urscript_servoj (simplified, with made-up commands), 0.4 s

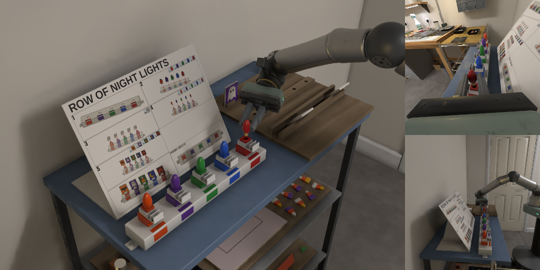R joints -4 62 -36 75 95 100 -130, 685 31 980, 17 92 -35, 98 -19 -5, 21. Torso joints 537. Base. Camera 493 1015 1703, 24 -76 -61, -95 -30 0
servoj([-0.0757, 1.0797, -0.6255, 1.3104, 1.6603, 1.7443, -2.2746])
rq_move(207)
set_torso([0.537])
set_base([0.000, 0.000, 0.0000])

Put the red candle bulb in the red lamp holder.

servoj([-0.0688, 1.0913, -0.6190, 1.3049, 1.6641, 1.7431, -2.2850])
rq_move(216)
